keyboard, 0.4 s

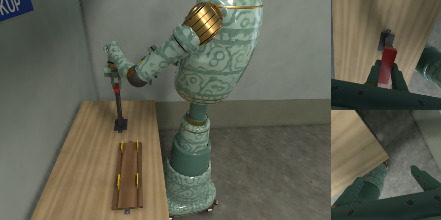R -57 628 1276, 0 100 0, 28 0 96, 110. L -249 529 961, 0 100 0, 99 0 11, 24. Base. Camera 1574, 3 58 82, 100 -5 0

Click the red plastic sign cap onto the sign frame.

L> f11 s1 x24
